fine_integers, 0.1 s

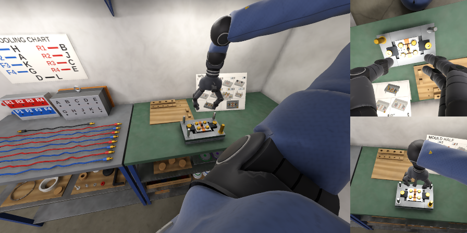R 391 -572 222, 0 1 -100, 75 66 1, 70, tips 0 -47 177, 15 45 178, -15 45 178. Base. Head -44 40. Camera 113 -67 609, 55 -52 -65, -69 -72 0
39075,-57216,22199,-12997,-28591,-140,6967,0,-4693,17652,1517,4526,17789,-1517,4521,17811,0,0,0,-7611,6992

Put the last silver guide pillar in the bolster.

39142,-57201,22099,-12980,-28554,-53,7028,0,-4717,17653,1517,4548,17786,-1517,4580,17808,1,0,-5,-7597,6994
